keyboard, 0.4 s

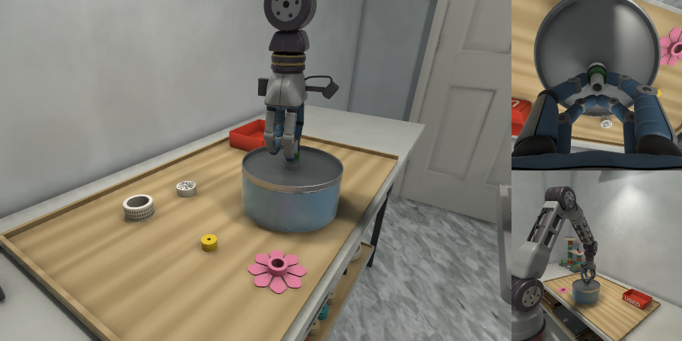R 59 227 561, 1 100 0, -32 0 -95, 21, tips 18 -18 147, 18 20 146, -18 6 143, -18 -6 143. Base. Camera 362, 1 44 90, 100 -1 0

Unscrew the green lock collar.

> d2 s14 q47 x15
